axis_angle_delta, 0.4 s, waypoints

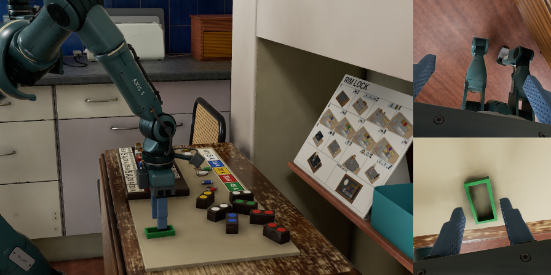R 118 -554 799, 0 0 -100, -59 -81 0, 44. L 311 167 1076, 0 0 -100, 0 -100 0, 110. Base. Camera -701 -1288 1294, 77 57 -27, 60 -80 1

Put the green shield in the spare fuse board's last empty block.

right position: 0.1 0.0 -2.3; rotation: -0.33 0.93 0.17 0.1
base: 0.0 0.0 0.0
